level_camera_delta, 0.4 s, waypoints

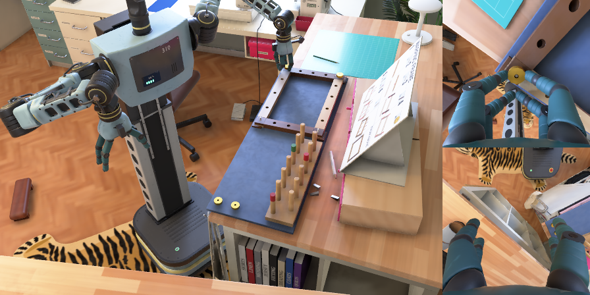R -349 831 887, 0 100 0, 79 0 62, 112, tips 19 -66 131, 19 66 131, -19 66 131, -19 -66 131. L 176 1081 1628, 0 100 0, 26 0 -97, 22, tips 19 19 131, 19 -19 131, -19 -8 127, -19 6 127. Base. Camera 2049, -6 69 73, 100 9 0

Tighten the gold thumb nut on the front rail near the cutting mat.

R500500500500500500500t500500500i500500500m500500500r500500500 L506500519500631500485t500491497i501515495m500501499r500499499 B500500500
